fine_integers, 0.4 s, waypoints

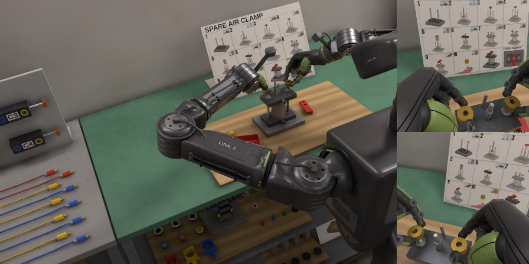R 523 -42 175, 0 61 -79, 100 0 0, 10, tips 15 30 124, 15 65 125, 7 45 62, -11 43 56, -22 42 51. L 525 45 173, 2 -61 -79, -100 -3 0, 10, tips 14 -29 124, 15 -64 125, 7 -45 62, -10 -43 55, -22 -42 51. Base. Camera -442 588 910, 75 -22 -63, -38 -92 -12
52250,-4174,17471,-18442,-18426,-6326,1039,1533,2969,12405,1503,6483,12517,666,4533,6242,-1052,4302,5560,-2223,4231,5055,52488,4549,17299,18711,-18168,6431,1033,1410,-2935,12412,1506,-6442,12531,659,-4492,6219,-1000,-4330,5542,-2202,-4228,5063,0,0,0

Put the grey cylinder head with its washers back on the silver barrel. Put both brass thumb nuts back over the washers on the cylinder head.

52258,-4174,17174,-18442,-18477,-6407,0,1630,4043,12097,1679,5297,12200,664,4539,6239,-1074,4332,5551,-2182,4229,5045,52287,4352,17071,18618,-18187,6298,0,1610,-4135,12112,1681,-5270,12212,658,-4495,6213,-1013,-4358,5531,-2164,-4227,5056,11,9,4
